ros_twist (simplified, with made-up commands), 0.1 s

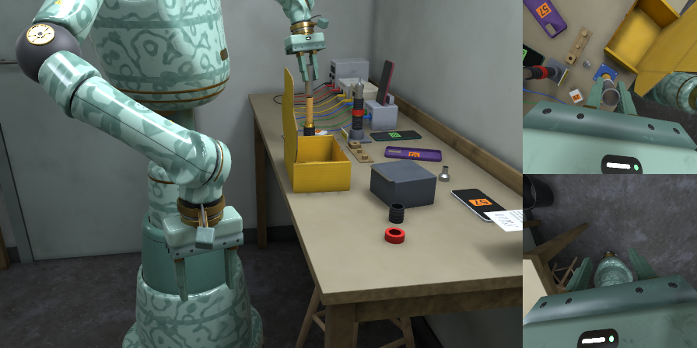R 245 -559 893, 0 -2 -100, -84 -55 1, 66. L 333 248 1059, 20 -27 -94, -80 -60 0, 24. Base. Camera 453 -1152 1346, -18 90 -39, 98 18 -3

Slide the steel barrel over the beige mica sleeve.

right_twist: {linear: {x: 0.000, y: 0.000, z: 0.000}, angular: {x: 0.00, y: 0.00, z: 0.00}}
right_gripper: {position: 0.066}
left_twist: {linear: {x: 0.011, y: -0.012, z: -0.025}, angular: {x: -0.08, y: 0.02, z: -0.09}}
left_gripper: {position: 0.018}
cmd_vel: {linear: {x: 0.000, y: 0.000}, angular: {z: 0.00}}
